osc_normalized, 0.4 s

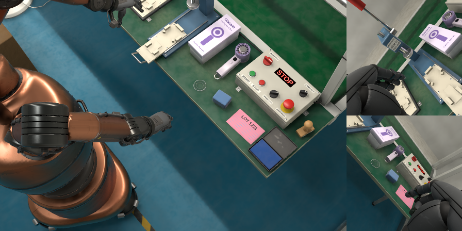R 337 -340 240, 0 0 -100, 100 0 0, 60, tips 13 -10 103, 13 88 104, 5 36 64, -9 34 57. L 518 45 260, 0 0 -100, -100 0 0, 81, tips 13 10 103, 18 -89 104, 3 -89 105, -11 -90 102. Camera 112 -803 1513, 21 34 -92, 77 -64 -6

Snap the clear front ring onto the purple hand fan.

[0.057, 0.029, 0.003, 0.034, -0.012, -0.051, 0.04, 0.002, 0.108, 0.014, 0.000, -0.107, 0.015, 0.002, 0.002, -0.009, 0.000, 0.000, 0.000, 0.000, 0.000, 0.000, 0.000, 0.000, 0.000, -1.00, 0.000, 0.000, 0.000, 0.000, 0.000, 0.000, 0.000, 0.000, 0.000, 0.000, 0.000, 0.000]
